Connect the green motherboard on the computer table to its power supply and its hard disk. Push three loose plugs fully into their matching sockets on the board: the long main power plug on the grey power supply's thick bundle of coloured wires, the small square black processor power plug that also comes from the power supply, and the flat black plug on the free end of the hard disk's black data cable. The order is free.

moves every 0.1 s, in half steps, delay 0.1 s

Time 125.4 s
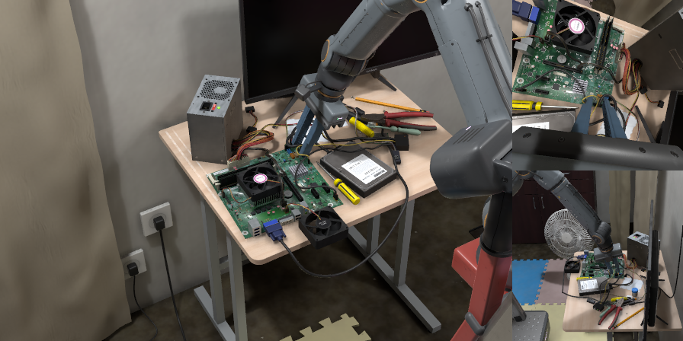C542 R513818628467594508452476585024e567673558

R500502500514500506500
R500502497513500507500
R500502497510500504500
R500500497507500501500
hold
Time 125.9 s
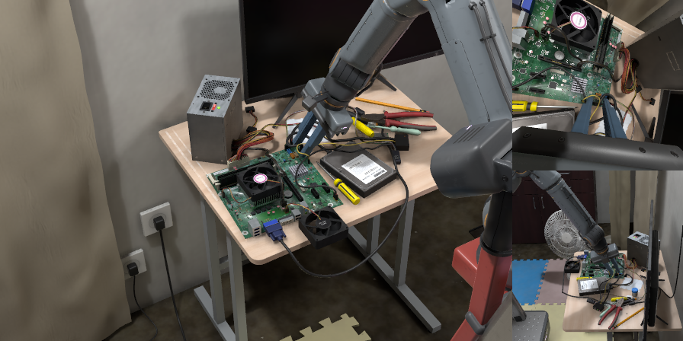C542 R514819628463591519454464581024e568670556

hold
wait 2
R500500497
R501498499
R503496497
R504494496
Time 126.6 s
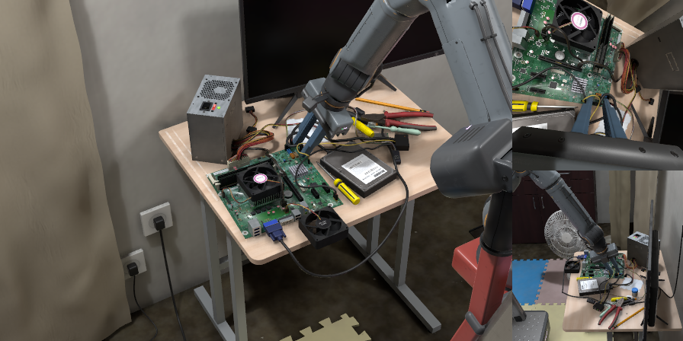C542 R514818628463591519454464581024e569670555

R504492496
R504492496
R504492496
R504494496
R503496497
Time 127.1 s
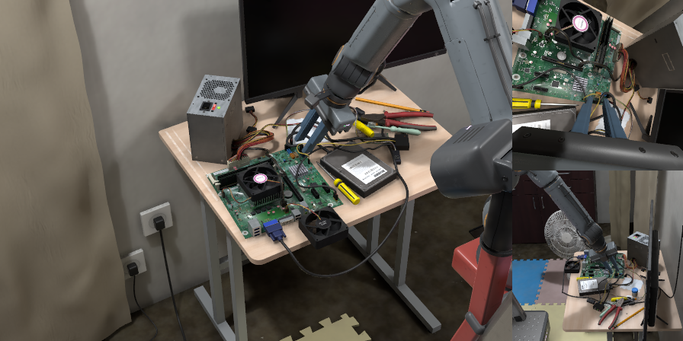C542 R515816628463591519454464581024e570668554

hold
hold
R500502497
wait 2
R501498496
R501494496
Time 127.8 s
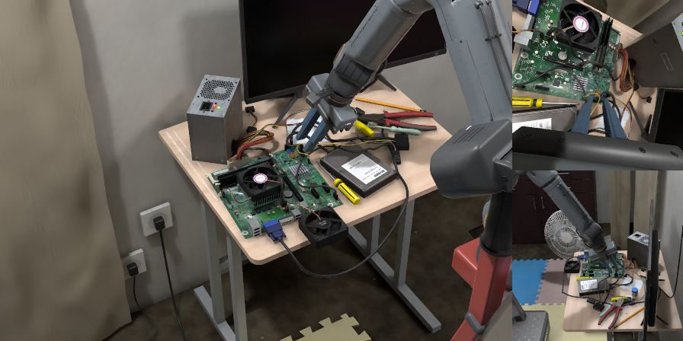C542 R515815627463591519454464581024e571668553

R504490496
R507486493
R507482493497500500500
R506480494494502497500
R504482499489504492500
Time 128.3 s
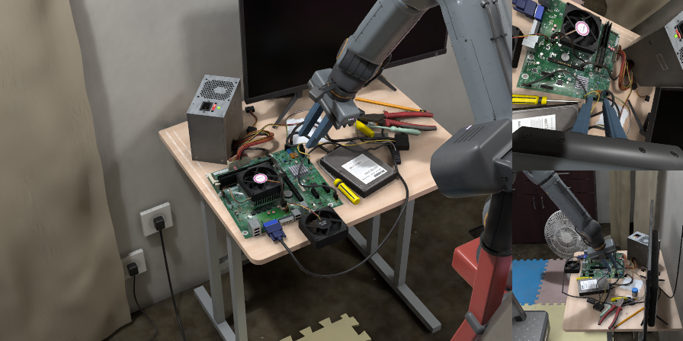C542 R517811627463591518454465582024e572666551

R503484500484504487500
R504488504479506485500
R506488506476508482500
R504490507476508482500
R503490506477506483500
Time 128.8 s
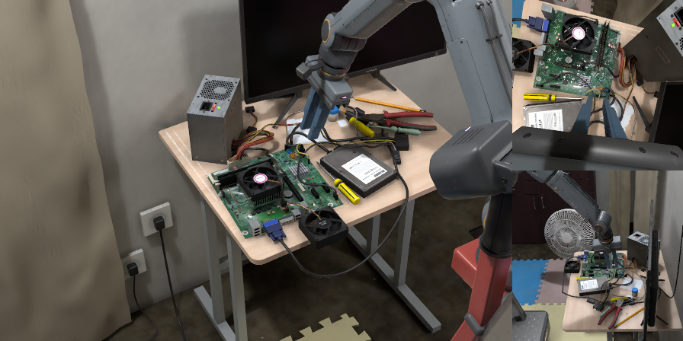C542 R518806628478598500456490589024e570669554

R503494503483504489500
R500496500490504493500
R499498496496502496500
R497498494
hold
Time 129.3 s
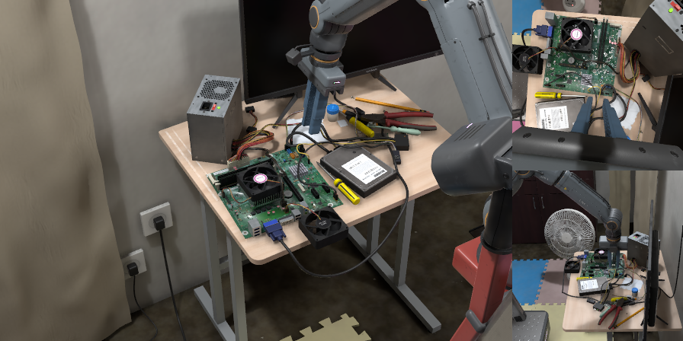C542 R519805629485598492458501591024e568671557

hold
hold
hold
R499504501503500497492
R499506507504500493500
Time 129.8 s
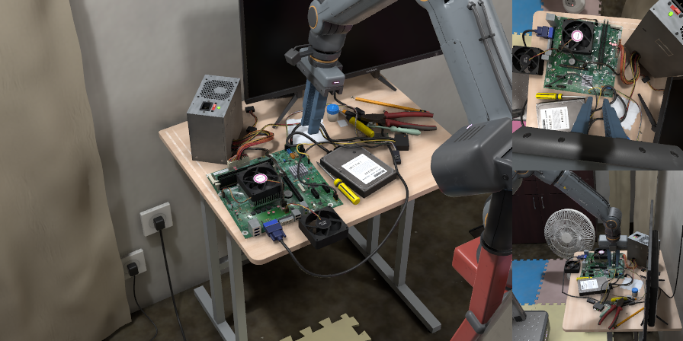C542 R519805629485599492458501591024e568671556

R496506513507500484500
R494506517510500476500
R493506518513500473500
R492506520514500472500
R492506520515500470500
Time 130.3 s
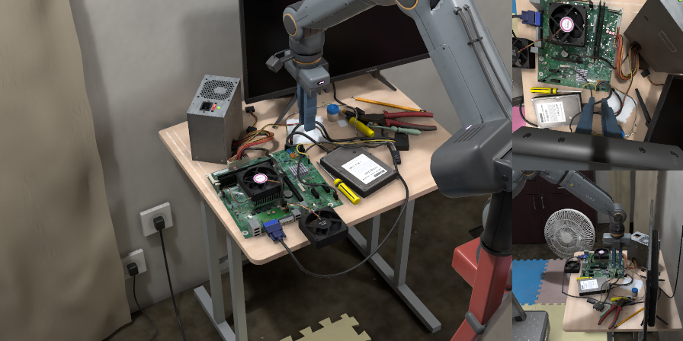C542 R517806634506600502458501591016e559676557

R492506520517500469500
R492506520515500470500
R492506520513500470500
R493506521514500472500
R494508520514500474500
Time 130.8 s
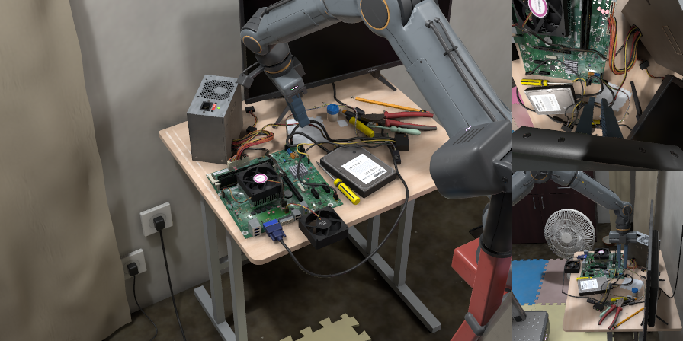C542 R514807640534593515458500591016e547686558

R496506513510500482500
R497504509506498489500
hold
hold
hold
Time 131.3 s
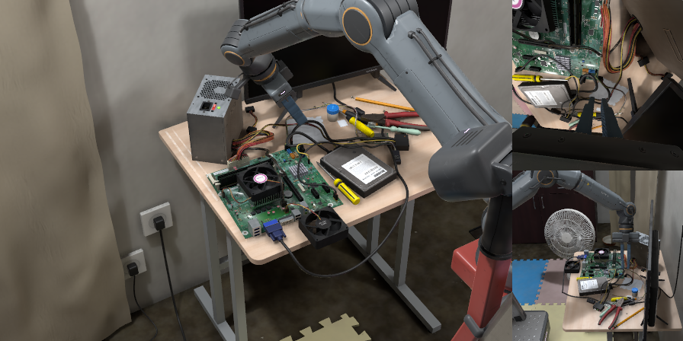C542 R514808642542588520457500590016e543691559

hold
R499500496499496501500
R499500496497490503500
R499500496494482506500
R497500494492474509500
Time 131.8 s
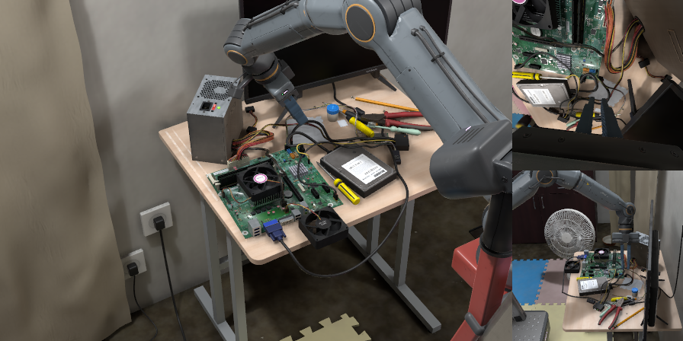C542 R514808642539590521451501587016e544688558

R499500496490470510500
R497500497490468513500
R497500497490466513500
R500500497490468510500
R500502497490468510500
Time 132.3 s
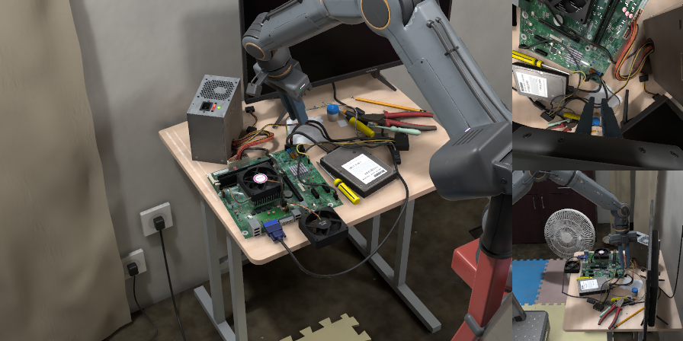C542 R513808642524595522428502570016e550682557

R499502499489468511500
R499502499487468510500
R497502497487468510500
R497502497486468509500
R496504499486468506500
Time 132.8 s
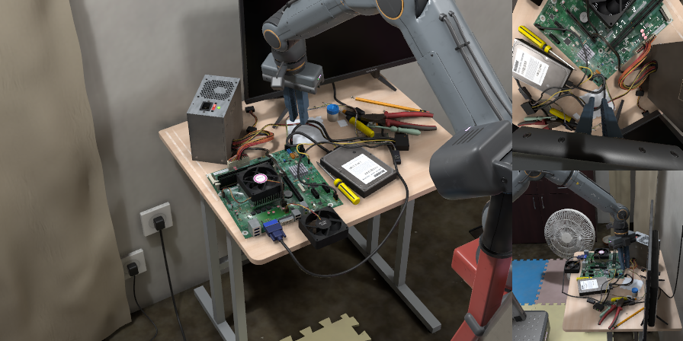C542 R513808642508599514409501541016e556679558

R493506499484468504500
R494506497483468506500
R493506499483468506500
R493508499483470503500
R494508500483470503500
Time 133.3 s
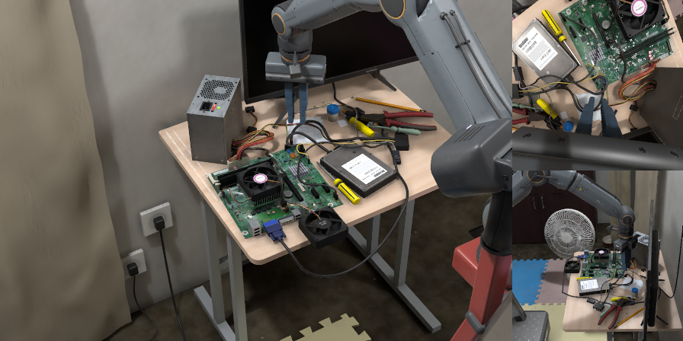C542 R512810642502600501401501515016e557682562

R494506500484472504500
R496504499489480503500
R499504499493488501500
R499502499497494500500
hold
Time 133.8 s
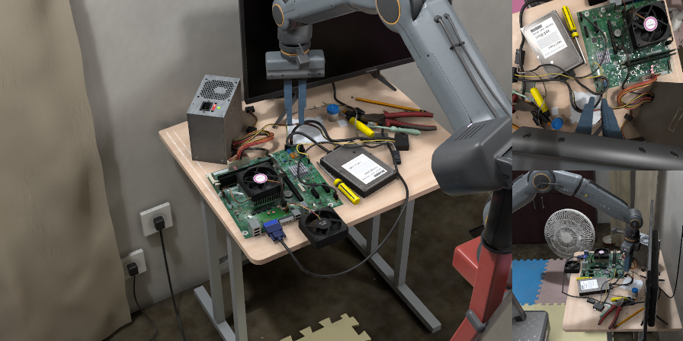C542 R511811643500599489400499495016e557689568

hold
hold
hold
R500506497
R501510499
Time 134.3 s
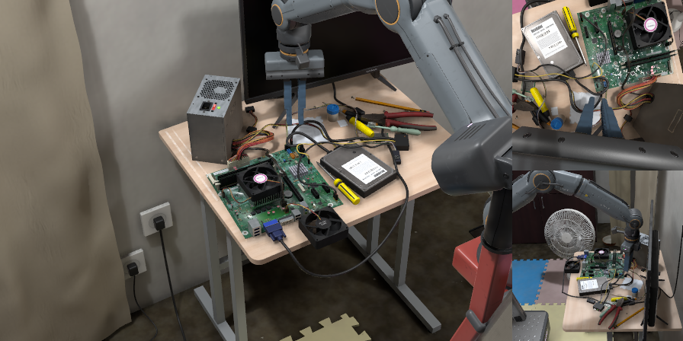C542 R511811643500599490400500495016e557689568

R501512499
R501512499
R501512499
R501512499
R500512497
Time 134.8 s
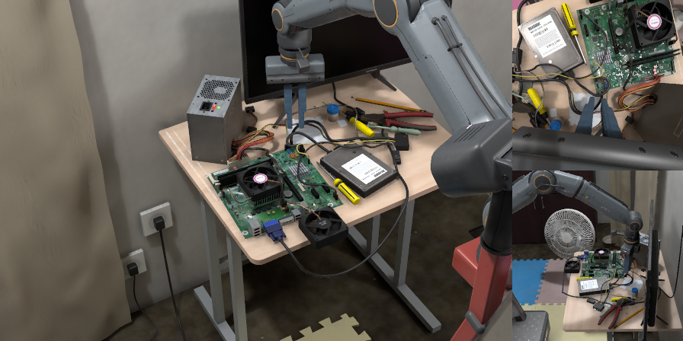C542 R511815643500599489400500495016e556691569

R501512496
R497510494
R493508496
R491508494
R491508494
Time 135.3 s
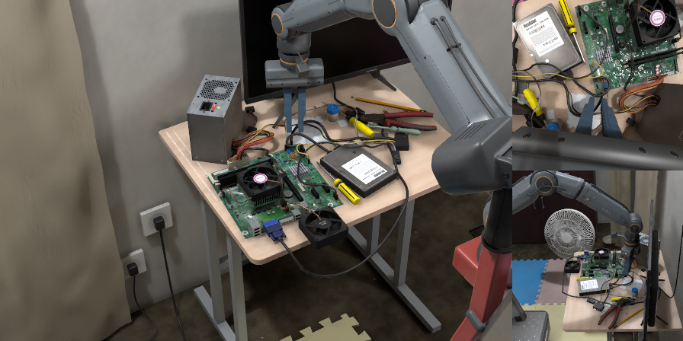C542 R510817643500599489400500495016e555691569

R491510494
R491512494
R496512496
R501500499
R501496499
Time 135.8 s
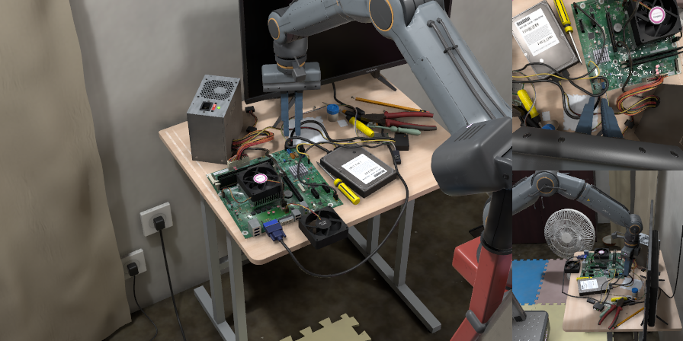C542 R509819642500599489400500495015e555693570

hold
hold
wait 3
R497502497
R497504497
R499508496
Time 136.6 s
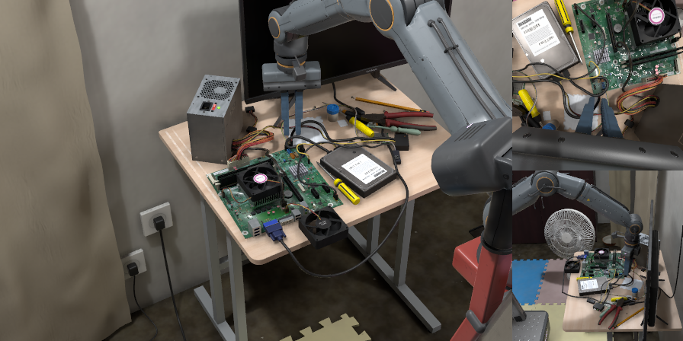C542 R509819642500599489400500495016e554693570

R499510496
R499512496
R500514494
R500514494
R500516494
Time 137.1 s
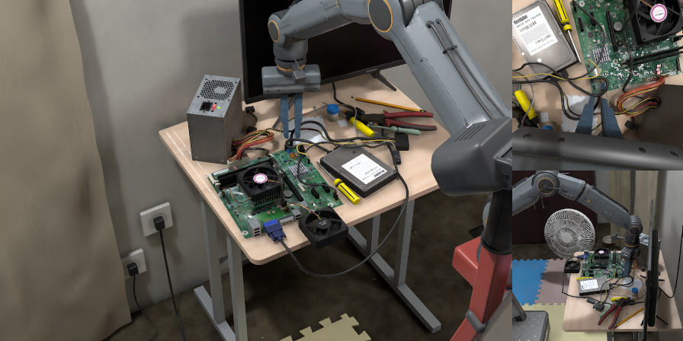C542 R509821642500599490400500495015e554693570

R499516496
R499516496
R501516496
R501514496
R500500497
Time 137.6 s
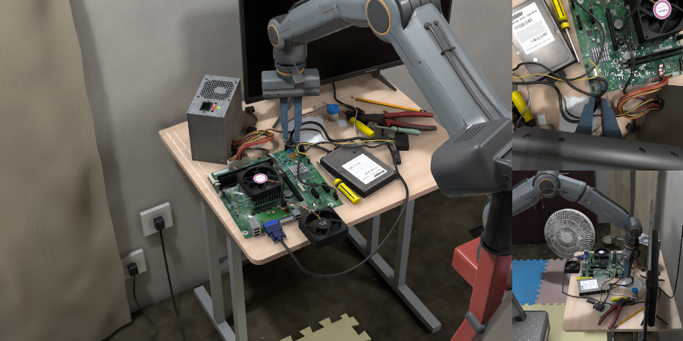C542 R508823642500599490400500495015e554695571

hold
hold
R500504497
hold
hold
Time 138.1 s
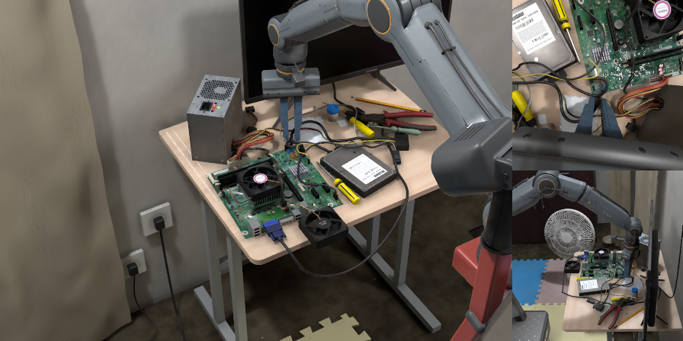C542 R509823642500599489400500495015e554695571

hold
hold
hold
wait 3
R503504497
R504504496501502499500
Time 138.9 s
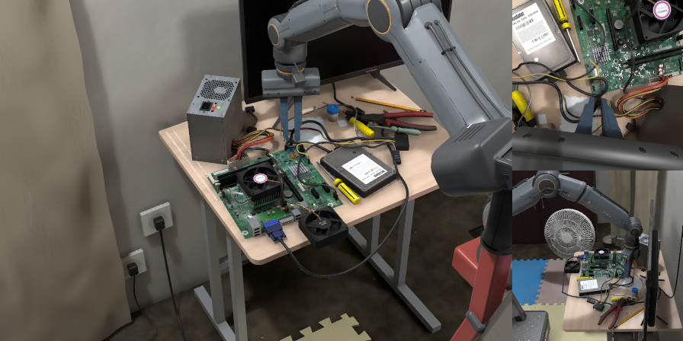C542 R509823642500599489400500495015e554695570

R504506496
R503510497
R503512497
R501512496
R501512496
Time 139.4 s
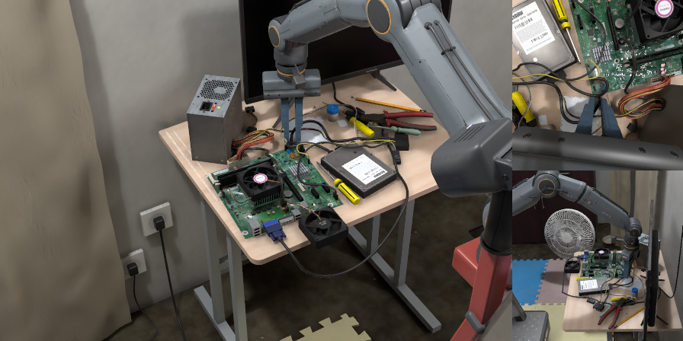C542 R509824642501600490400500496015e554695571

hold
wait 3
R501506496
R501506496500500500485
hold
hold
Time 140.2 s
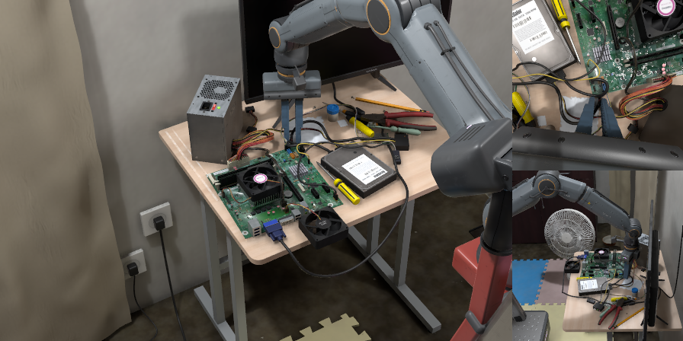C542 R509824642500599490400500496015e554695571

hold
hold
hold
hold
hold
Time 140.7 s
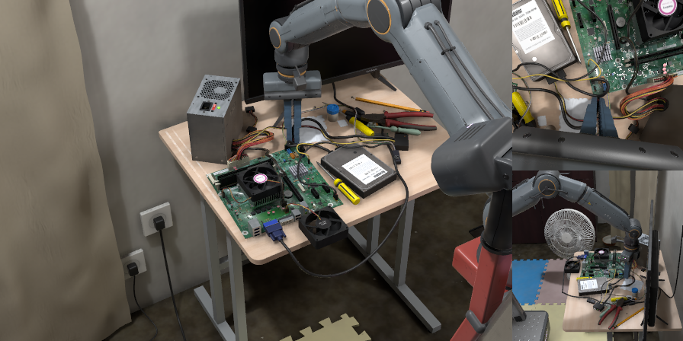C542 R509824642500599490400500496006e554695571

hold
hold
hold
R497504494
hold
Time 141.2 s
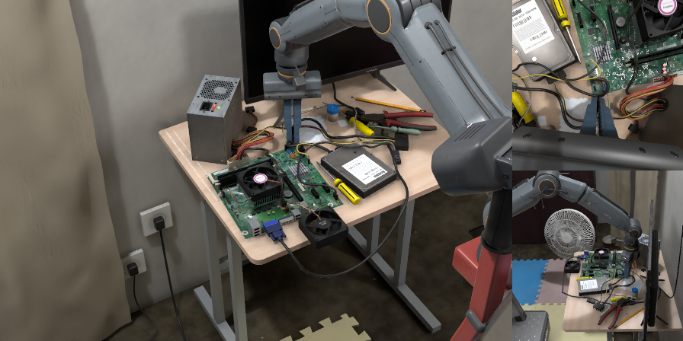C542 R509824642500600490400500496006e554695571

hold
hold
hold
hold
hold
R499502496
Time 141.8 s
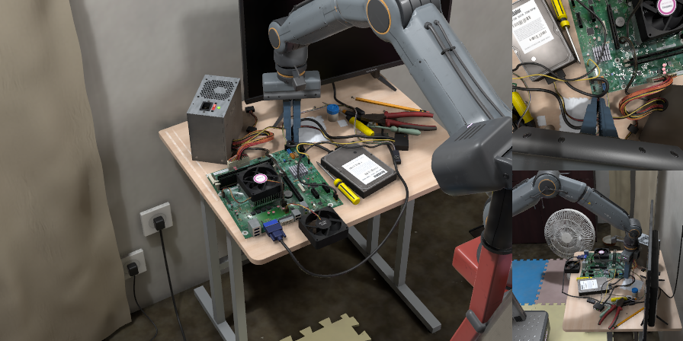C542 R509824642501600490400500496006e553695571

R500498497
R500492500
R500488503500498500500
R499484501503494500500
R499478501504490501500
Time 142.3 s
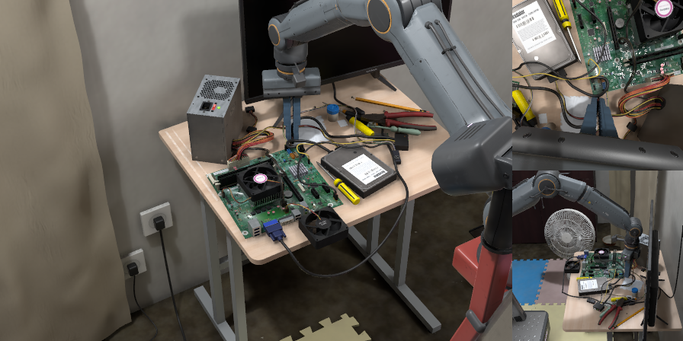C542 R509822642501600490400500494006e554695571

R499476499506486500500
R500474497506482500500
R500474497506482500500
R501476496507482501500
R503482491510480501500
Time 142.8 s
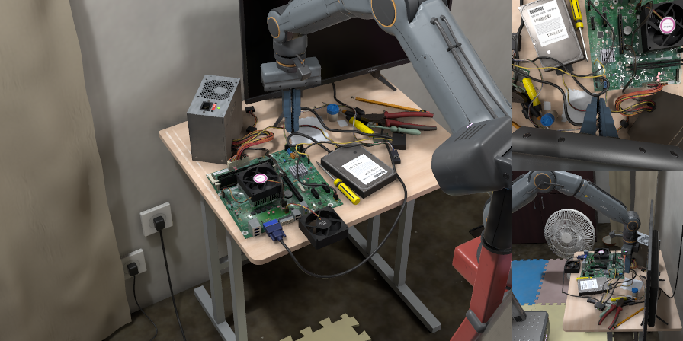C542 R509815642501600496403500478006e555688566

R504486490511478503500
R504490487511480503500
R506494486511480503500
R506496489509484503500
R503498491504492501500
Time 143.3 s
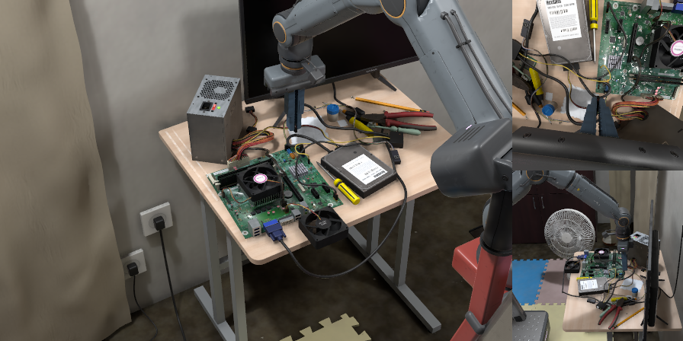C542 R510812639497600506408500460006e558680560

R500502497501496501500
R500502500500498500500
hold
hold
hold
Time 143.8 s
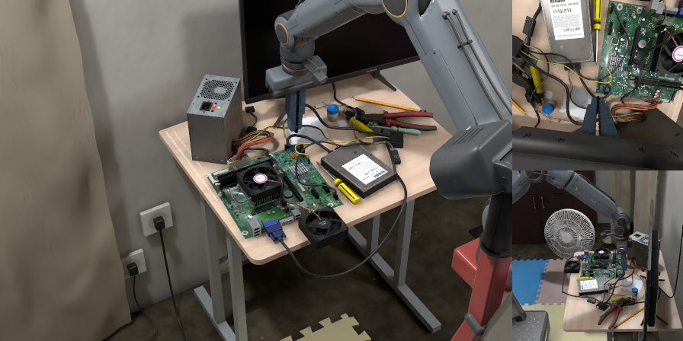C542 R510812639497600506409500458006e558680560

R499500496
hold
R499498493
hold
R499500496
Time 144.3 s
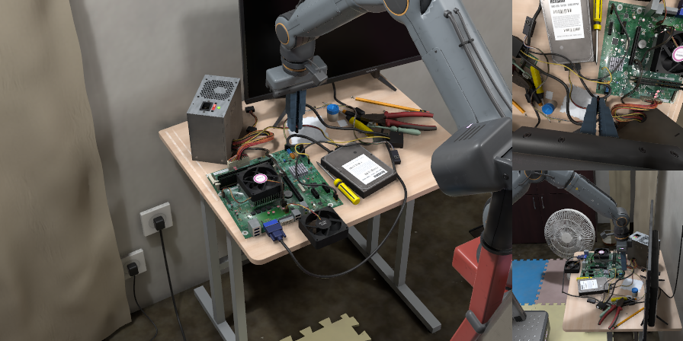C542 R510812639497600506409500458006e558679560

hold
hold
R501502496
R503504494
R504504490
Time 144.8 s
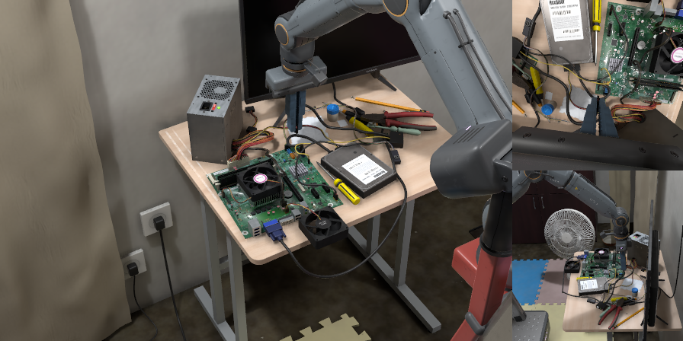C542 R510812638497600506409500458006e558679560

R506504486
R506504483
R506506480
R504508484
R501510490
